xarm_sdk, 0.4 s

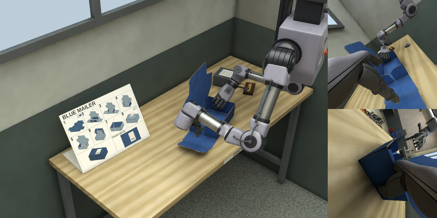R 416 -131 29, 47 9 -88, -11 99 5, 4, tips 15 44 122, 22 64 124, 5 63 124, -12 63 121, -32 65 109. L 380 230 153, 1 -38 -92, -10 92 -38, 96, tips 24 6 125, 26 -107 124, 5 -109 125, -17 -112 120, -41 -106 101. Base. Camera -286 1792 1451, 39 -71 -58, -88 -48 -1
right.set_servo_cartesian([416.4, -131.4, 29.3, 177.0, 28.8, -175.1])
right.set_gripper_position(37)
right.move_thumb(15.1, 44.3, 122.0)
right.move_index(22.0, 63.8, 123.5)
right.move_middle(5.0, 63.3, 123.7)
right.move_ring(-12.2, 62.7, 121.4)
right.move_little(-31.7, 64.6, 109.4)
left.set_servo_cartesian([380.3, 230.1, 153.0, -157.7, -1.5, -174.5])
left.set_gripper_position(850)
left.move_thumb(24.4, 6.2, 125.0)
left.move_index(26.1, -107.4, 123.7)
left.move_middle(5.0, -109.4, 125.2)
left.move_ring(-16.6, -111.5, 120.2)
left.move_little(-40.6, -106.0, 100.5)
base.move(0.0, 0.0, 0.0)

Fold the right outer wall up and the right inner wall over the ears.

right.set_servo_cartesian([414.3, -127.1, 18.4, 177.7, 30.2, -174.8])
right.set_gripper_position(2)
right.move_thumb(18.1, 64.7, 111.9)
right.move_index(21.2, 56.4, 121.4)
right.move_middle(5.0, 60.7, 122.6)
right.move_ring(-12.2, 61.5, 120.9)
right.move_little(-31.6, 64.6, 109.4)
left.set_servo_cartesian([380.0, 256.9, 144.2, -163.4, -1.0, -175.1])
left.set_gripper_position(766)
left.move_thumb(15.0, 0.9, 124.4)
left.move_index(25.3, -97.9, 125.5)
left.move_middle(5.0, -98.3, 125.3)
left.move_ring(-15.2, -98.4, 121.3)
left.move_little(-38.2, -96.7, 105.7)
